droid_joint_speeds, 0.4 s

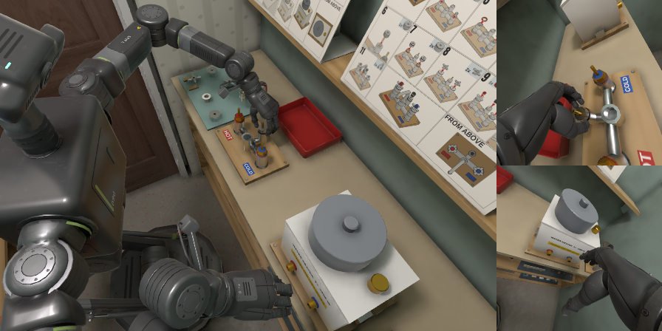R joints 87 82 -58 138 -103 86 -125, 362 -293 237, 0 0 -100, 100 0 0, 96, tips 15 -12 123, 21 106 124, 4 106 125, -13 107 122, -28 104 102. L joints 98 63 -103 103 97 -44 -12, 493 246 93, -1 1 -100, -67 74 1, 34, tips 15 -22 124, 24 -72 125, 6 -72 125, -10 -40 66, -22 -39 59. Torso joints 259. Base. Camera 347 -406 834, 8 56 -82, 99 -17 -2

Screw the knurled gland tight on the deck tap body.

[0.01, 0.00, 0.01, 0.00, 0.01, 0.01, 0.00, 0.00, 0.000, 0.000, 0.000, 0.000, 0.000, 0.000, 0.000, 0.000, 0.000, 0.000, 0.000, 0.000, 0.000, 0.000, 0.000, 0.17, -0.05, -0.20, 0.42, -1.37, -0.32, 2.37, 0.64, 0.000, 0.000, 0.000, 0.000, 0.000, 0.000, 0.000, 0.000, 0.000, 0.000, 0.000, 0.000, 0.000, 0.000, 0.000, -0.004, 0.000, 0.000, 0.000]
